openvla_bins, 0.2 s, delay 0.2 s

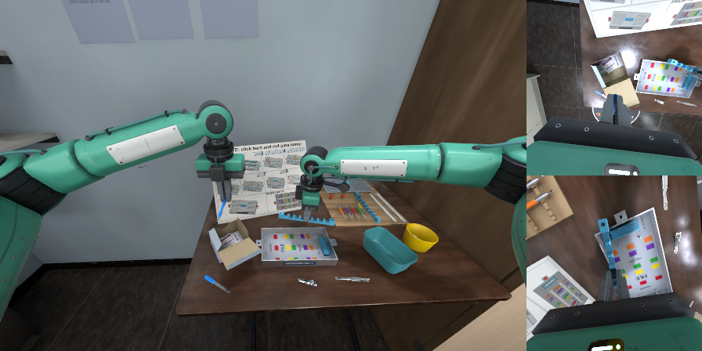R 148 139 601, 1 86 51, -20 50 -84, 9. L -103 59 483, 1 86 51, 100 2 -4, 5. Base. Camera 1295, 0 -86 -50

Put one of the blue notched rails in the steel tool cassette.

119 137 128 128 118 123 0 128 128 128 128 128 128 1 128 128 128
